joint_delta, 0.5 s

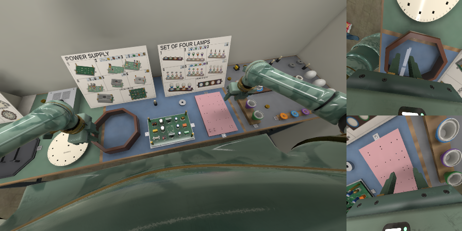R joints 21 65 -34 109 84 -92 70, 397 -396 111, 15 -2 -99, -18 -98 -1, 46. L joints 39 66 -63 122 90 -98 -6, 328 305 111, -1 1 -100, 100 1 -1, 23. Torso joints 424. Base. Camera 101 -13 628, 44 -9 -89, -21 -98 0

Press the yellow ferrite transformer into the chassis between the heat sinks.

R487516530439502545428500 L500500500500500499501500 B500500500
